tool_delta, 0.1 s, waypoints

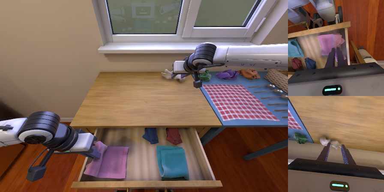R 197 331 498, 0 74 67, -100 0 0, 46. L -205 481 121, 18 98 1, -98 18 1, 9. Base. Head 0 45. Camera 1289, 0 71 71, 100 0 0

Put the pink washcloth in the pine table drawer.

R500500499500501500500 L501491505489500501497 B500500500 E500501
